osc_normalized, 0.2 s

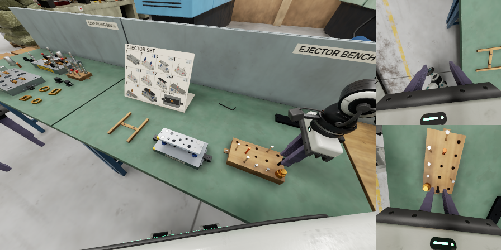R 307 -377 85, 0 0 -100, 86 -50 0, 27. L 376 441 171, 0 0 -100, 87 -50 0, 72. Base. Head -7 49. Camera 148 -9 494, 65 -8 -75, -12 -99 0

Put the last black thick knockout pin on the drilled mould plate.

[0.001, 0.005, -0.001, -0.001, 0.001, -0.014, 1.00, 0.000, 0.000, 0.000, 0.000, 0.000, 0.000, -0.12, 0.000, 0.000, 0.000, 0.000, 0.000]
